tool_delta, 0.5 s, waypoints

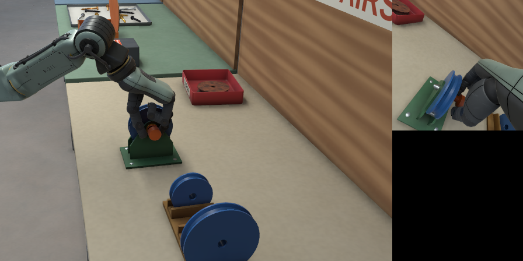R -82 500 1033, -1 100 1, 97 0 25, 12, tips 12 34 147, 21 77 150, 8 54 76, -14 52 68. Base. Camera 589, 2 43 90, 100 -4 0

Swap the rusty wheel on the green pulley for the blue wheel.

R484500440500500500524t506485501i498517500m499499513r500497511 B500500500
